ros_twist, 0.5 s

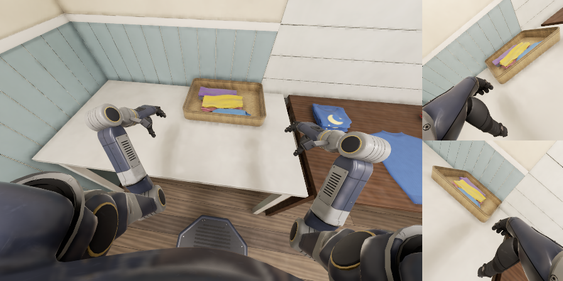R 470 -271 193, 16 8 -98, 97 19 17, 90, tips 15 -6 124, 21 99 125, 4 99 125, -12 100 122, -27 98 106. L 481 298 193, 17 -9 -98, -98 12 -18, 90, tips 15 6 124, 21 -99 126, 4 -99 126, -13 -100 122, -28 -100 105. Base. Head 8 55. Camera 102 10 662, 57 8 -82, 14 -99 0

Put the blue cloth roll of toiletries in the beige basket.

right_twist: {linear: {x: -0.003, y: 0.000, z: 0.001}, angular: {x: 0.00, y: 0.00, z: 0.00}}
right_gripper: {position: 0.090}
right_thumb: {thumb_x: 0.000, thumb_y: 0.000, thumb_z: 0.000}
right_index: {index_x: 0.000, index_y: 0.000, index_z: 0.000}
right_middle: {middle_x: 0.000, middle_y: 0.000, middle_z: 0.000}
right_ring: {ring_x: 0.000, ring_y: 0.000, ring_z: 0.000}
right_little: {little_x: 0.000, little_y: 0.000, little_z: 0.000}
left_twist: {linear: {x: -0.003, y: 0.000, z: 0.001}, angular: {x: 0.00, y: -0.01, z: 0.00}}
left_gripper: {position: 0.090}
left_thumb: {thumb_x: 0.000, thumb_y: 0.000, thumb_z: 0.000}
left_index: {index_x: 0.000, index_y: 0.000, index_z: 0.000}
left_middle: {middle_x: 0.000, middle_y: 0.000, middle_z: 0.000}
left_ring: {ring_x: 0.000, ring_y: 0.000, ring_z: 0.000}
left_little: {little_x: 0.000, little_y: 0.000, little_z: 0.000}
cmd_vel: {linear: {x: -0.150, y: 0.003}, angular: {z: 0.000}}
head: {pan: 0.00, tilt: 0.00}
